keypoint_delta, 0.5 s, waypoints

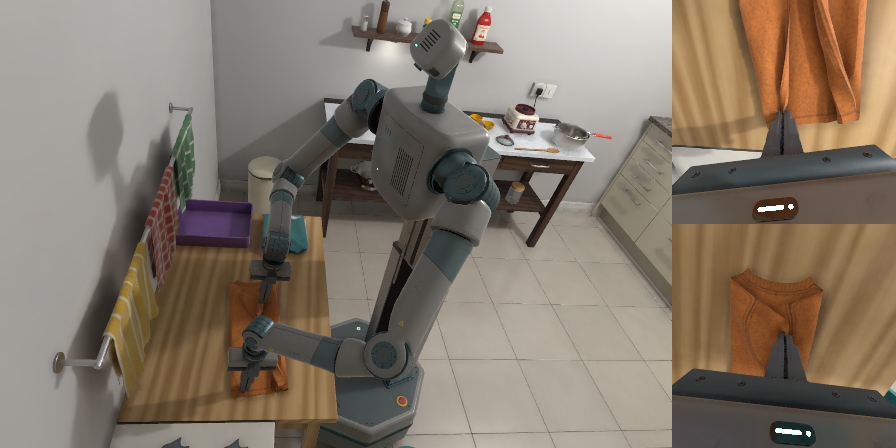R -89 1208 986, -14 99 -2, 97 14 19, 3. L -101 1215 665, -14 99 -2, 97 14 18, 2. Base. Camera 1238, 9 65 76, 99 -13 0

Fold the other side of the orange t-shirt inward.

R500502500475498495528504505 L500502500524504504479498496 B500500500
